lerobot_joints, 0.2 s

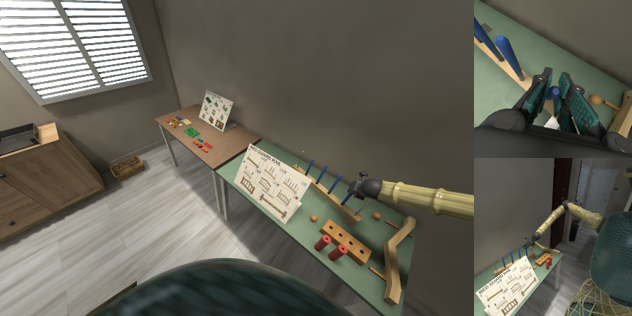R joints 106 54 43 107 -142 -46 -86, 820 -381 185, 63 -12 -77, -19 -98 0, 14. Torso joints 789. Base. Camera 128 28 883, 69 26 -68, 35 -94 0
{"j1.pos": 105.9, "j2.pos": 53.8, "j3.pos": 43.0, "j4.pos": 107.0, "j5.pos": -141.6, "j6.pos": -45.6, "j7.pos": -85.5, "grip.pos": 13, "t1.pos": 788.5, "forward.pos": 0.0, "left.pos": 0.0, "turn_left.pos": 0.0}

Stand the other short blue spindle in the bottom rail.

{"j1.pos": 104.4, "j2.pos": 53.5, "j3.pos": 43.2, "j4.pos": 106.4, "j5.pos": -143.3, "j6.pos": -45.2, "j7.pos": -84.2, "grip.pos": 0, "t1.pos": 788.5, "forward.pos": -0.1, "left.pos": 0.0, "turn_left.pos": 0.0}
